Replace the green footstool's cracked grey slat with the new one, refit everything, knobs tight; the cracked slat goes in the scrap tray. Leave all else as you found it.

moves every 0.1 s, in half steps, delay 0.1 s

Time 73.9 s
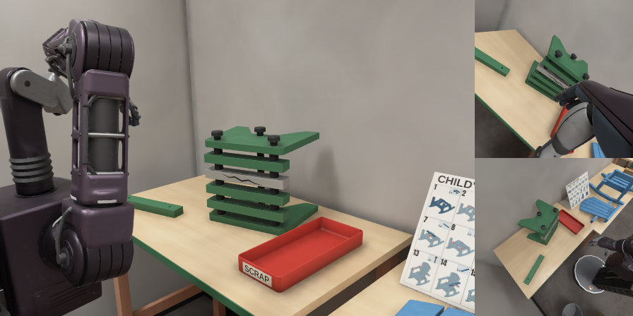C515 R424539487500600500569500572081t513490603i518589604m503590605r489590602l476588586e446499413

hold
R498498501
R498492501e500492500
R500482500e500482500
R500474500e500470500
R500466500e500464500
R498456501e500458500
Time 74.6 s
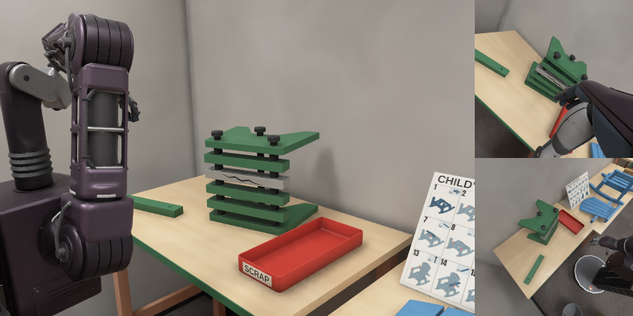C515 R424536487500600500569500572081t513490603i518589604m503590605r489590602l476588586e446496413

R498450501e500456500
R499446503e498456501
R499452503e500456500
R500454500e500456500
R500456500e500456500
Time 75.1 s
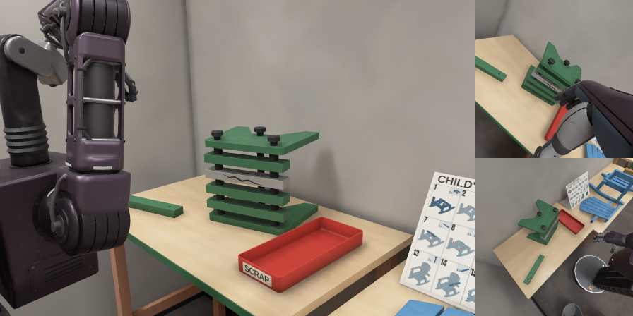C515 R424523487500600500569500572081t513490603i518589604m503590605r489590602l476588586e446485413

R498458501e500456500
R498458501e501456502
R498456501e500456500
R501456502e500456500
R500456500e499456498
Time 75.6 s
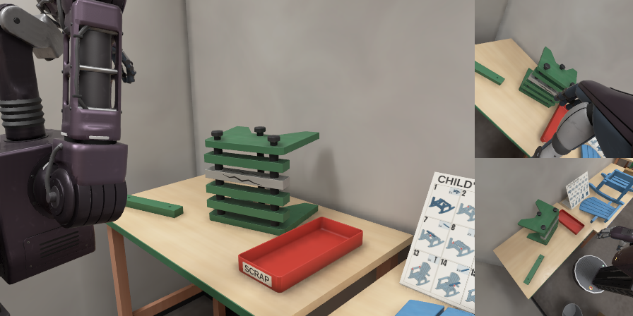C515 R424512487500600500569500572081t513490603i518589604m503590605r489590602l476588586e446473413

R498456501e500456500
R498458501e501456502
R499456503e500456500
R501458502e500456500
R500456500e499456498
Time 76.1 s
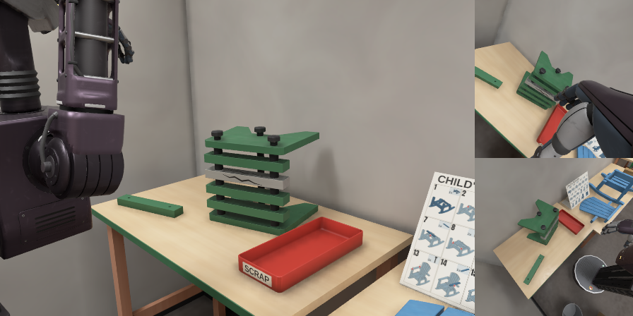C515 R424501487500600500569500572081t513490603i518589604m503590605r489590602l476588586e446462413

R498456501e500456500
R498456501e500456500
R498456501e500456500
R498456501e500456500
R500456500e500456500
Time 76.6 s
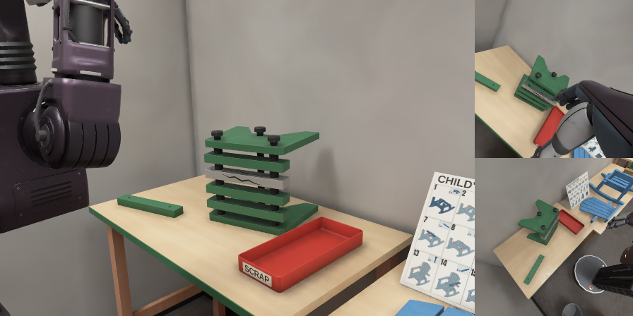C515 R424489487500600500569500572081t513490603i518589604m503590605r489590602l476588586e446451413

R500460500e501456502
R500458500e501456502
R498456501e500456500
R499454503e500456500
R499456503e500456500
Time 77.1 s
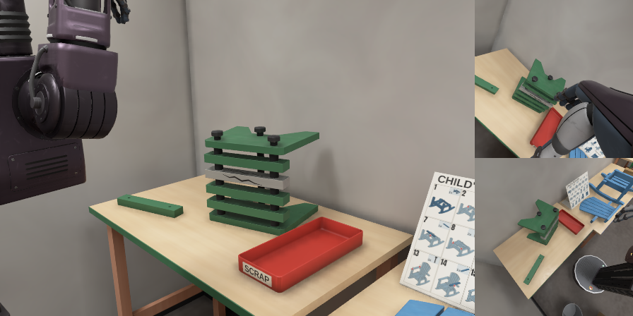C515 R424478487500600500569500572081t513490603i518589604m503590605r489590602l476588586e446440413

R498460501e500456500
R498466501e500456500
R498472501e500460500
R500480500e500472500
R500490500
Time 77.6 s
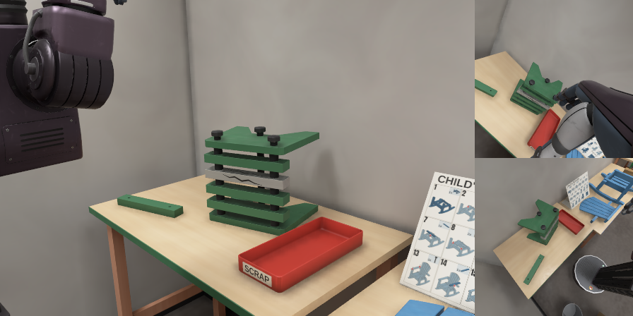C515 R424469487500600500569500572081t513490603i518589604m503590605r489590602l476588586e446429413

hold
hold
hold
hold
R497500502501500502500
R493504505501502509500
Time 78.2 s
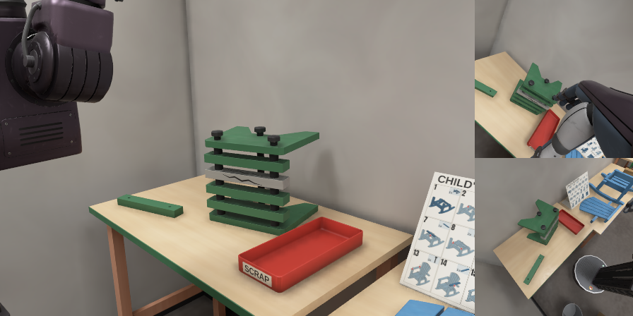C515 R424467487500600500569500572081t513490603i518589604m503590605r489590602l476588586e446427413

R484510509503506522500
R474518511503512537500
R464520515505518550500e522504507
R454520517505524567500e527504508
R445516519504534580500e536508509
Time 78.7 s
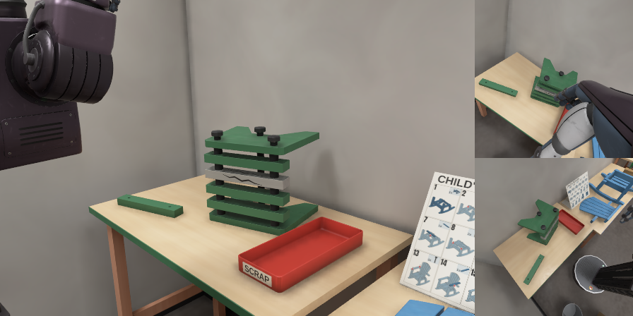C515 R417471489471596505573519565081t513490603i518589604m503590605r489590602l476588586e449428414

R440508522499544593500e542512515
R441494527491554603500e547514516
R446480535482566615500e553518517
R460466540470576625500e559522518
R481458550459584633500
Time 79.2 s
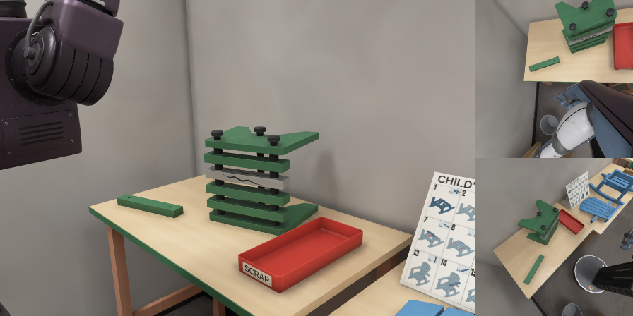C515 R401468497414542530550582529081t513490603i518589604m503590605r489590602l476588586e460431418

R508454558448590639500
R538462566434596643500
R566476571420598648500
R591500571413596648500
R609530566410596648500
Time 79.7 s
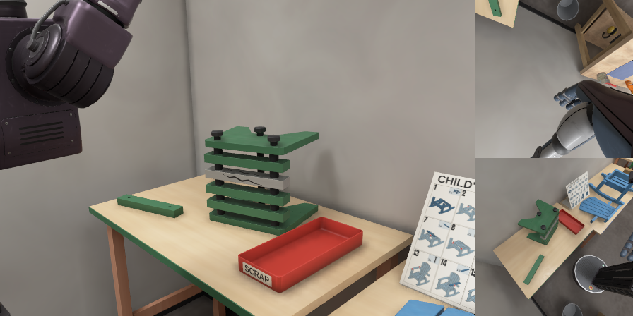C515 R410458514458486590435574482081t513490603i518589604m503590605r489590602l476588586e475438422

R622560557407596650500
R622588539408594644500e558554511
R616610520410594638500e551550506
R607628499412598629500e545548505
R597646479416600617500e545552505
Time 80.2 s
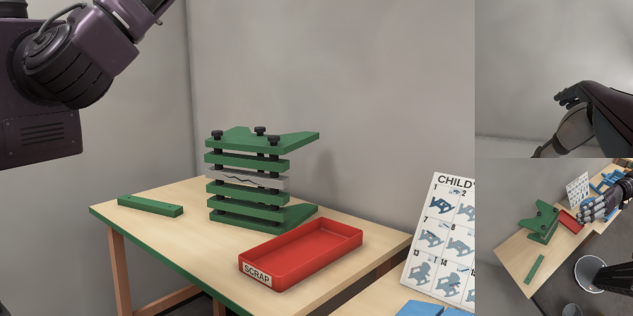C515 R442480525518558580419463545081t513490603i518589604m503590605r489590602l476588586e490451426

R586658460419596590500e540554509
R576660445424584562500e535556512
R558650433429568537500e528550512
R541630425434554524500e522546511
R525608424440542515500e520542511
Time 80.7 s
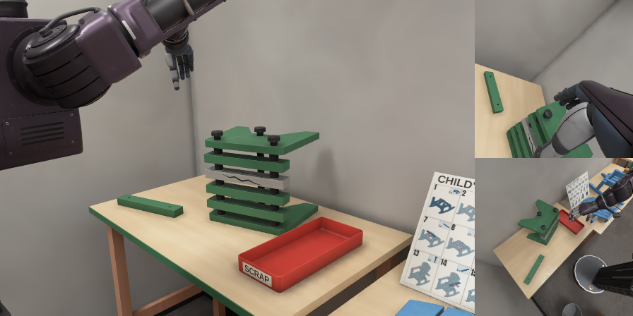C515 R462520510503599513499487599081t513490603i518589604m503590605r489590602l476588586e500465428

R515584431451532510500e516536509
R509560443460524506500e509526506
R505542455471516503500e505518504
R501522473482510503500e504512502
R498508490493504500500
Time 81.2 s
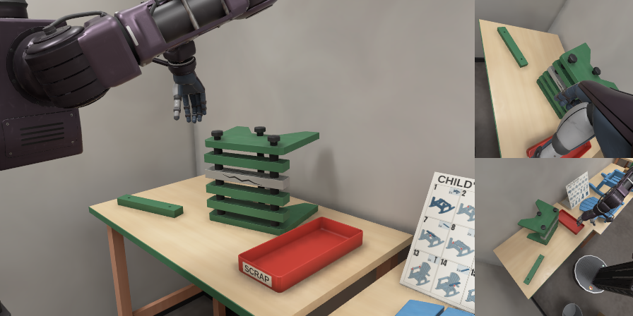C515 R466538494494597477522524595081t513490603i518589604m503590605r489590602l476588586e504474429

hold
hold
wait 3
R496498501
R493498500
hold
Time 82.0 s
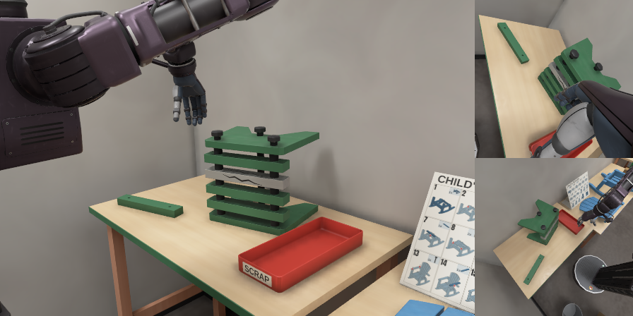C515 R466539493494597475523526594081t513490603i518589604m503590605r489590602l476588586e504474430

hold
R498498501
hold
hold
Ri499500500m500490501r500495501l500499500
Ri497500500m500463490r500472499l501485506
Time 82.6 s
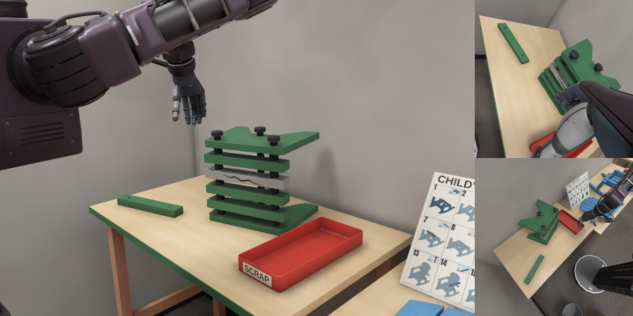C515 R465538493494597475523526594081t513490603i518589604m503590605r489590602l476588586e504474430

Ri496500500m501451469r501448478l504459500
Ri496500500m502463462r502454460l506448479
Rm501484471r501475458l504464462
Rr500494476l501486466
Rm500498494r501499493l500500483
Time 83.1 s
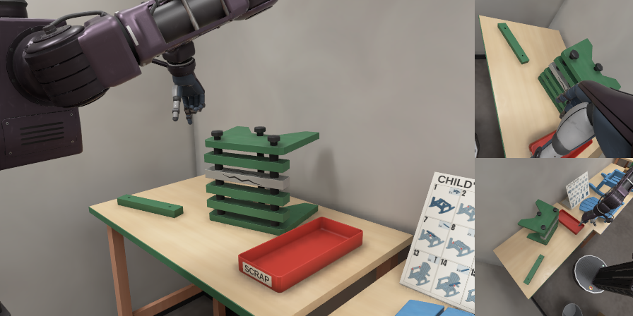C515 R465538493494597475523526594061t513490603i513588604m505538569r491534566l482533568e504474430

Rm500500496r500500498l500500495
Rr501500498 B502500501
Rr500500497l501500498 B509501505
B520502510
B532504516
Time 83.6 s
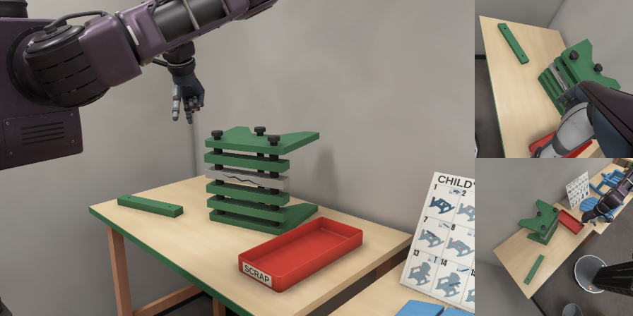C515 R465538494494597475523525594060t513489603i513588604m505537562r492533557l482532551e505474431

B543505521
B551506525
B557507528
B559507529
B562508530
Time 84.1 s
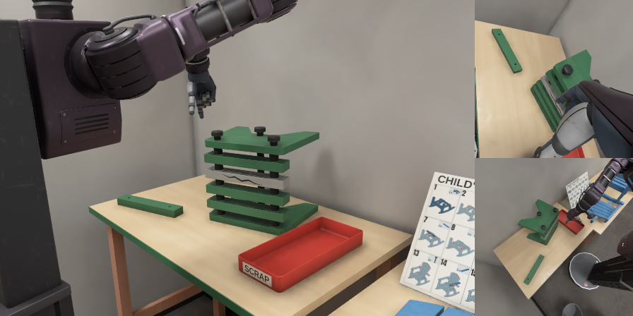C515 R473538518496597475515526595060t513489603i513588604m505537562r492533555l482533550e516474458

B562508531
B559508530
B554507527
B547505523
B538504519
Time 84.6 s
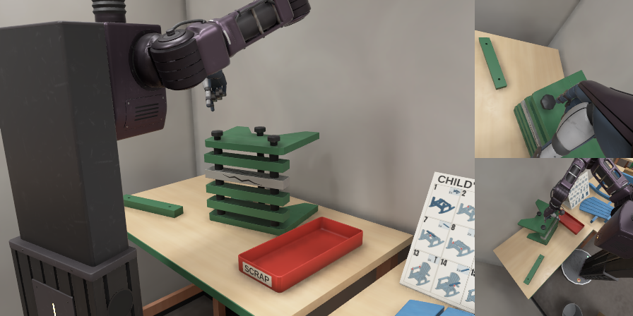C515 R479539552498597474505526596060t513489603i513588604m505537562r492533555l482533550e529474497

B528503514
B517502508
hold
hold
hold
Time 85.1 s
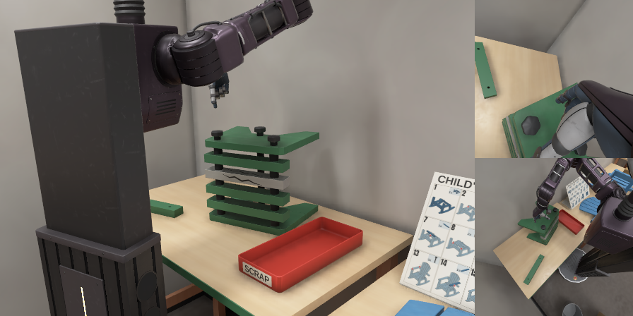C515 R480538566500597474500526597060t513489603i513588604m505537562r492533555l482533550e533474513

hold
hold
hold
hold
hold
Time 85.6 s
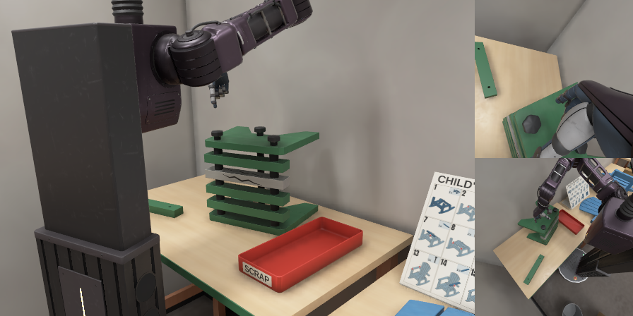C515 R480538565500597474501526597060t513489603i513588604m505537562r492533555l482533550e533474513

R499508498500542500500t500502501i500498501
R502518499500584500500t500512501i500488501e466474521
R501524502500606500500e446456528
R501524502499608498500t500513500i500489500e434450531
R503524501499608498500t500504500i500497500e438468533
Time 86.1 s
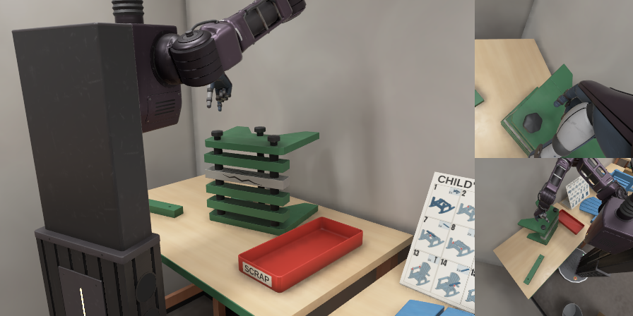C515 R481541565488597477543526586046t513499605i513577606m505537562r492533555l482533550e527470516

R504524499502608499500t500505500i500497500e445484533
R503524498502608499500t500511500i500489500m500500499r500501499e441486531
R503524498500608500500t500503500i500498500m501500500r500501500e446494530
R501522497500608500500t500514499i501486499m500500499r500500499e443494527
R499526498500606500500t500497500i500504500m500500501r500500501e453504527
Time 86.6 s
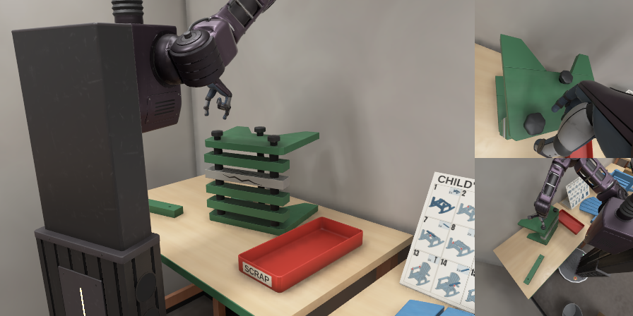C515 R482548566474597496595526515029t513510605i513567606m505537562r492534555l482533550e512465524

R499532498500592500500e475522527
R499536498499574498500e493536525
R502526499499544498500
R500510500
Rt500499500
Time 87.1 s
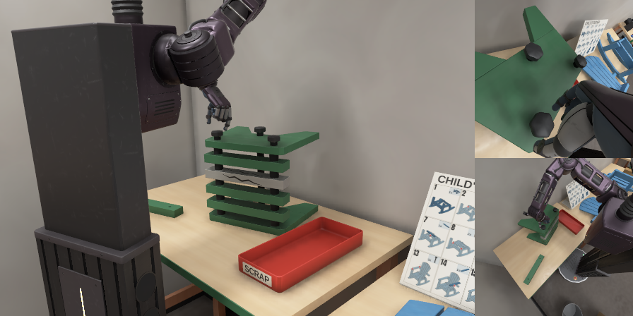C515 R482555566478597513582525449034t513508605i513571606m505537563r492534556l482533550e506469530

hold
hold
R496512498t500511500i500490500
R496524498500498500500e490504507
R496526498t500511500i500489500e486504507
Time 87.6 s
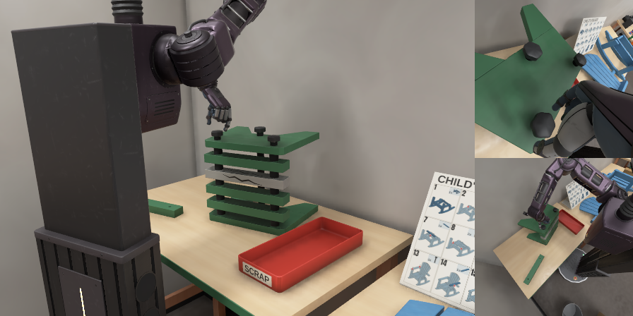C515 R482556566478597513582525448031t513509605i513569606m505537563r492534556l482533550e506470530

R497520499t500503499i500495499m500500499r500500499e489504505
R497512499500498500500t501506499i501491498m500500498r500500498l500500499e499506503
R497506499501496502500t501510498i502487497m500500497r500500497l500500498e507508503
R497504499501492502500t501513497e510510500
R496504501500484500500t500514497i501487497m500500497r500500498l501500498e514514500
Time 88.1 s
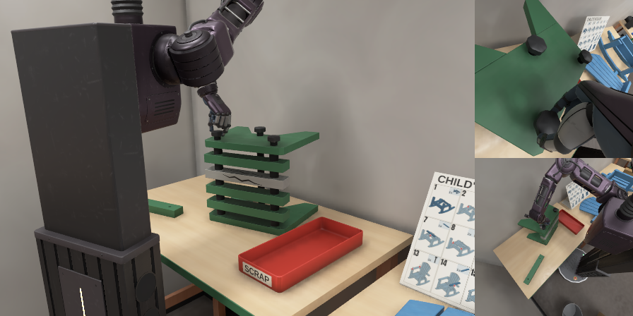C515 R482560566478597513582526450019t513517604i513560605m505537561r492534554l482533549e504471531

R498502504500446500500t500514497r500500498l501501498
R499504506500406500500m500500497r500500498e528504491
R496502505500382500500t499513497r500500498l500500498
R496502505500376500500e542506480
R495504506500376500500m500500498r500500498l500500498e556518476
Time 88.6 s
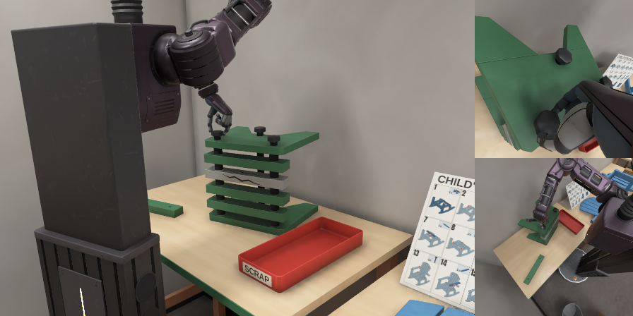C515 R482560566474597499597526501018t513518604i512560605m505537557r492534551l483534546e510472529

R493504505500374500500e568536472
R492502503500374500500e581554466
R494502502501376502500m500500498r500501498l500501499e568544465
R493504500501376502500
R492504498502376499500
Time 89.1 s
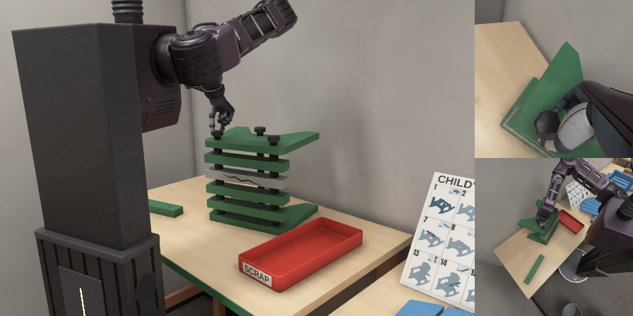C515 R482560567488596476544527586018t513518604i512560605m505537554r492534549l482534544e526480522

R492502498502376499500
R493502497500380500500
R493504497500382500500m500501499r499501499l500501499
R495504496501382502500
R495502496501378502500
